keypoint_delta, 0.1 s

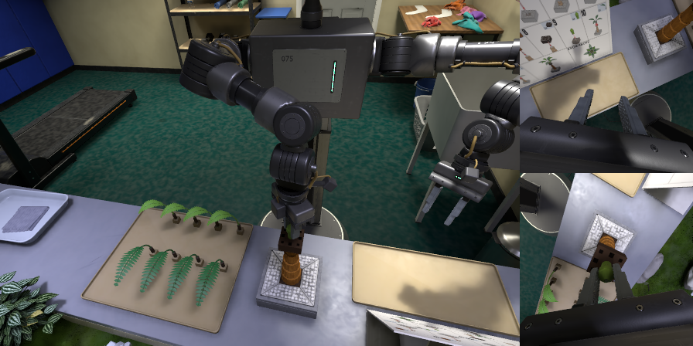R 40 563 423, 0 100 1, 42 1 -91, 23. L 406 572 457, -33 91 -27, -65 0 76, 43. Base. Camera 845, -4 66 75, 100 7 0

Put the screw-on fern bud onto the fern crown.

R499500501522500480480500519 L499500500 B500500500
